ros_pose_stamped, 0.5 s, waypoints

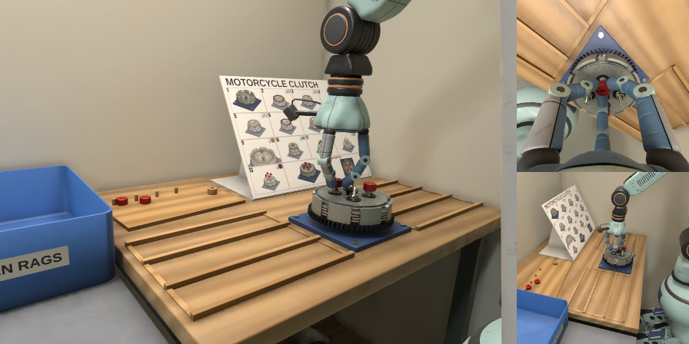R 299 46 90, 0 0 -100, 36 -93 0, 15, tips 0 -15 146, 14 7 146, -14 7 146. Base. Camera -197 486 258, 85 -47 -24, -48 -88 4
pose: {position: {x: 0.2994, y: 0.0461, z: 0.0899}, orientation: {x: -0.983, y: -0.182, z: 0.001, w: 0.001}}
gripper: {position: 0.0148}
thumb: {thumb_x: 0.0000, thumb_y: -0.0155, thumb_z: 0.1456}
index: {index_x: 0.0137, index_y: 0.0069, index_z: 0.1456}
middle: {middle_x: -0.0136, middle_y: 0.0070, middle_z: 0.1463}
base: {forward: 0.0000, left: 0.0000, turn_left: 0.000}

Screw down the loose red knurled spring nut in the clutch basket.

pose: {position: {x: 0.2996, y: 0.0461, z: 0.0909}, orientation: {x: -0.932, y: 0.363, z: 0.001, w: 0.002}}
gripper: {position: 0.0001}
thumb: {thumb_x: 0.0000, thumb_y: 0.0016, thumb_z: 0.1363}
index: {index_x: -0.0093, index_y: -0.0028, index_z: 0.1316}
middle: {middle_x: 0.0098, middle_y: -0.0057, middle_z: 0.1305}
base: {forward: -0.0001, left: -0.0001, turn_left: 0.000}
